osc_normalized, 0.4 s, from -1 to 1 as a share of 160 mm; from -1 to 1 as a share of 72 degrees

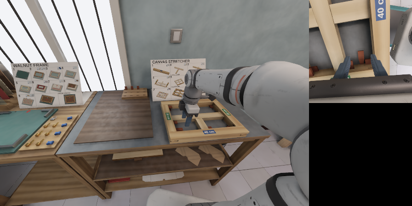R 404 76 75, -1 0 -100, -98 -21 1, 47. Base. Camera 9 166 461, 79 15 -60, 18 -98 0

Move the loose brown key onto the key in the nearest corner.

[-0.004, -0.002, -0.229, 0.001, -0.007, 0.005, 0.49, 0.000, 0.000, 0.000]
